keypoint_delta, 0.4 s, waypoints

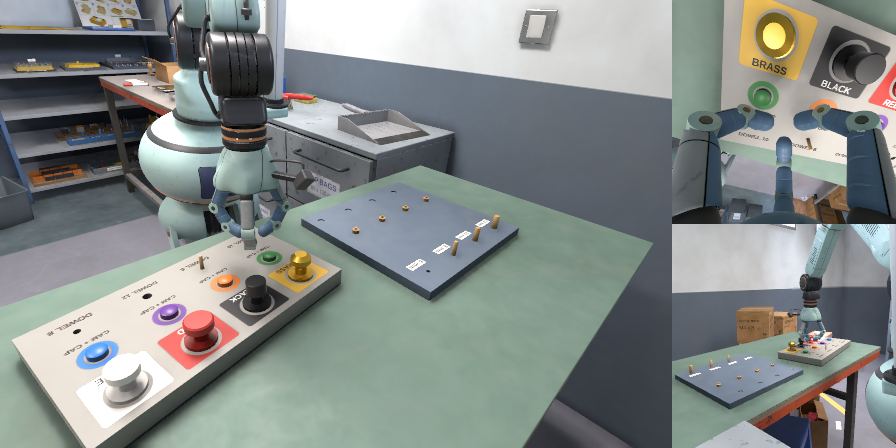R -119 304 504, 0 100 -1, -78 -1 -63, 24, tips 0 -20 132, 17 10 133, -18 10 133. Base. Camera 383, 2 47 88, 100 -4 0

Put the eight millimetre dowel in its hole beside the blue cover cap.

R647491531498499497505500503t500500500i500500500m500500500 B500500500
